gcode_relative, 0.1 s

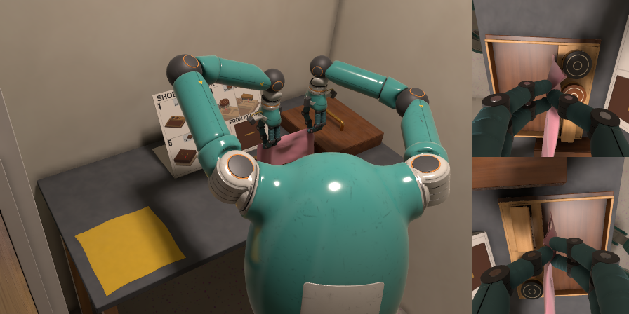R 530 -65 186, -1 -1 -100, -87 -49 1, 0, tips 0 -5 143, 12 7 145, -12 7 145. L 438 99 187, 0 -1 -100, 87 49 0, 0, tips 0 5 143, 12 -6 145, -12 -5 145. Base. Camera -805 304 1145, 77 -7 -63, -5 -100 5

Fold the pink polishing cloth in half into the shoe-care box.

G4 P0
